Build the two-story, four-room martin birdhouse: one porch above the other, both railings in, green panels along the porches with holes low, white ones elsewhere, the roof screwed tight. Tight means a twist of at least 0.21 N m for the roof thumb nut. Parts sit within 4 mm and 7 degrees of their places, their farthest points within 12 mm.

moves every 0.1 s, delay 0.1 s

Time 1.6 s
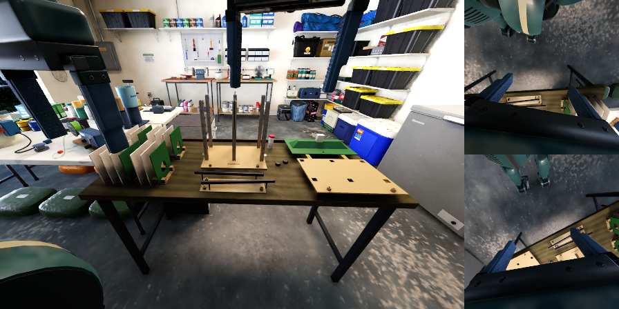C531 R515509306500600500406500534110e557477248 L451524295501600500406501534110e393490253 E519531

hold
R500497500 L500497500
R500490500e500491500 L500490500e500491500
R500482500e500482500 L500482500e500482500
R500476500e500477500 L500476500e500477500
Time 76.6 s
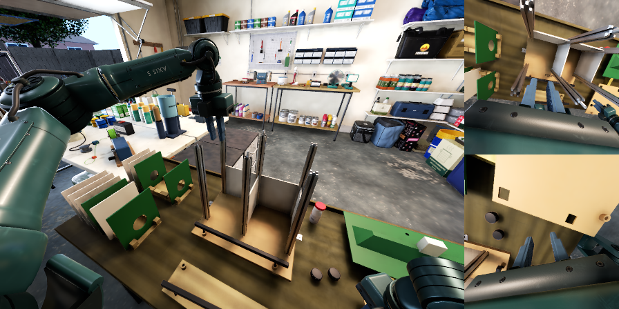C531 R569620269500600500513500401034e629543230 L483551358512599507590492457020e415518317 E519531

L444499497504499500500
L444507498504499500500
L445513498504500500500
L448521497504500500500
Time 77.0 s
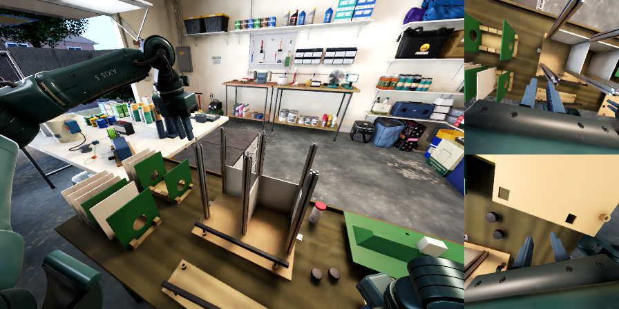C531 R569620269500600500514500401034e629543230 L460553357513598514590494457020e397525307 E519531

L450527497504500500500
L452531498504500499500
L453532498503500499500
L453532498503500500500
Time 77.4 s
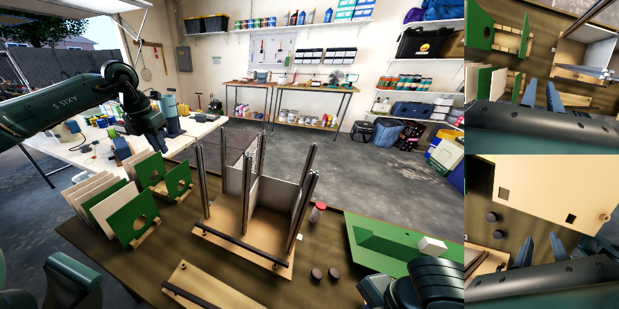C531 R569620269500600500513500401034e629543230 L439565356514597519590495457020e383536294 E519531

L453531498504500500500
L453531497504500500500
L452532497504499499500
L452532498504499499500
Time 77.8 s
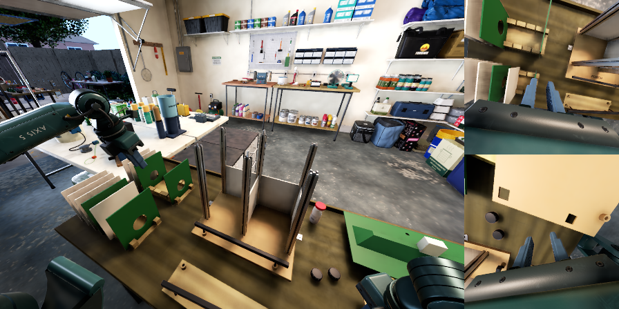C531 R569620269500600500513500401034e629543230 L419578356515596525590497457020e374545279 E519531

L453531498504500500500e491516468
L456530498504500500500e493516472
L461529498
L473528498502500500500
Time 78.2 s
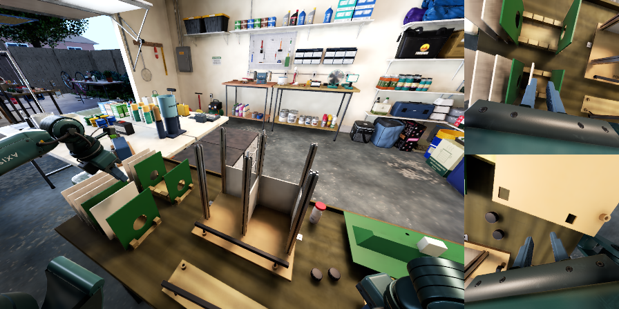C531 R569620269500600500513500401034e629543231 L401591355515594530590499457020e371551267 E519531

L487524499
L497514500
L500505500
hold
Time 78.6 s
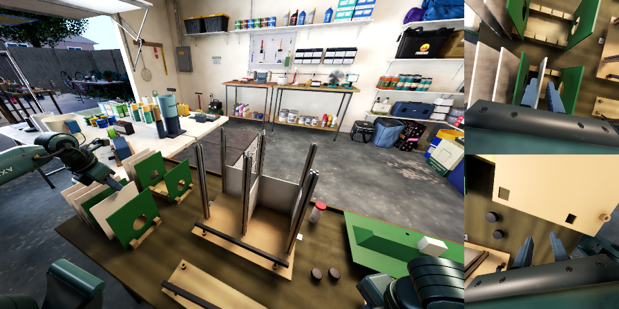C531 R569620269500600500513500401034e629543230 L397598355515594531590500457020e370552265 E519531

hold
L500508500500500500496
L500517501
L500520501500499500500
L500517500
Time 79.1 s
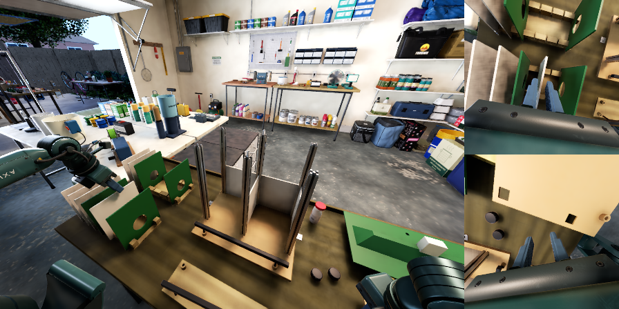C531 R569620269500600500513500401034e629543230 L397602355515594531590500457016e370552265 E519531

L500510500
hold
hold
L500500500500500500484
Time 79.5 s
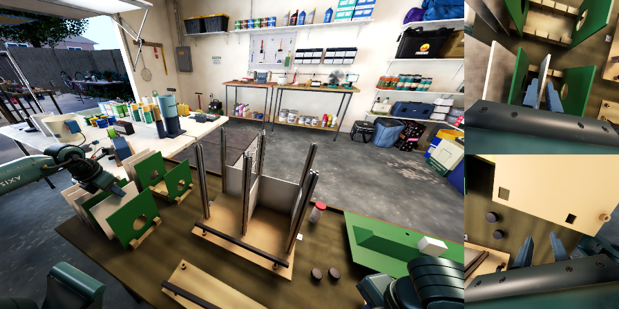C531 R569620269500600500513500401034e629543230 L397606355515594531591500458016e370552265 E519531

hold
hold
hold
hold
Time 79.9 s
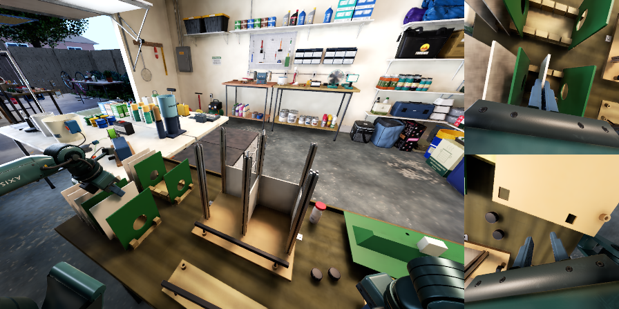C531 R569620269500600500514500401034e629543230 L397606355515594531591500458003e370552265 E519531

hold
L500492500
L500483500
L501472500
